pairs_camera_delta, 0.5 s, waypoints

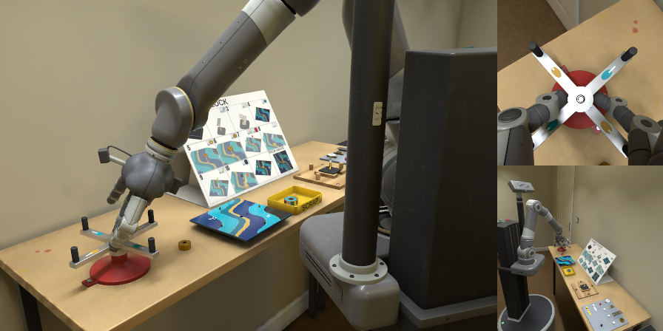R -258 135 848, -47 87 15, -22 -28 93, 38, tips 0 -30 176, 30 126 155, 0 30 178, -30 123 159. Base. Camera 1315, -2 -95 -30

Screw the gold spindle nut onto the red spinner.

position x=+5 y=-29 z=-5 rotation rx=+4.9 ry=-8.2 rz=-3.0 grip=+3 thumb thumb_x=+0 thumb_y=-2 thumb_z=+0 index index_x=+0 index_y=+0 index_z=+0 middle middle_x=+0 middle_y=+0 middle_z=+0 ring ring_x=+0 ring_y=+1 ring_z=-1 | base forward=+0 left=+0 turn_left=+0.0
